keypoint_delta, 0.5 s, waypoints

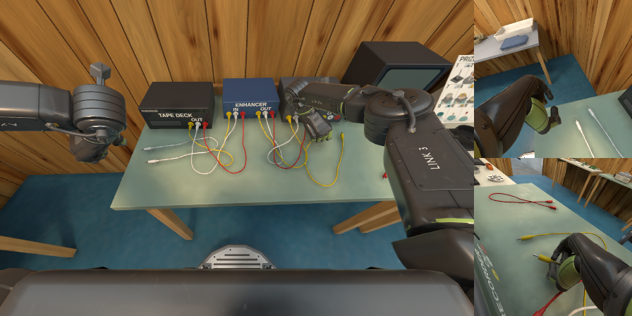R 333 488 463, 34 92 20, 51 0 -86, 0, tips 17 36 106, 19 54 108, 7 44 67, -10 41 59, -21 41 54. L -338 344 289, -7 92 39, 98 0 19, 7, tips 17 -31 106, 18 -63 108, 6 -44 74, -10 -40 66, -22 -39 60. Base. Head 0 54. Camera 1324, 0 81 59, 100 0 0

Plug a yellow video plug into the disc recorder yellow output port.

R505475497493498509495499511t501504498i501495498m500500500r499500500l500500500 L500500500495500499504500501t500499500i500500499m500500500r500500500l500500500 B500500500 E499500
